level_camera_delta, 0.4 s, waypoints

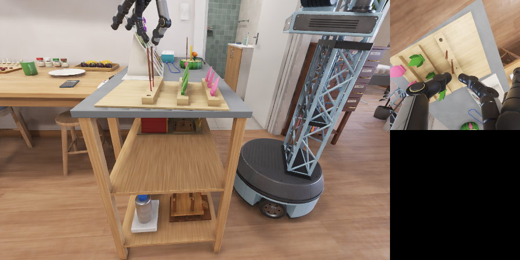R -144 25 660, -8 100 4, -88 -9 46, 14, tips 0 -20 176, 30 125 157, 0 18 178, -30 125 157. Base. Camera 1072, 2 48 87, 100 -5 0

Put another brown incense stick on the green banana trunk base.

R501532499500500500499i500500500m500500500r500500500 B500500500
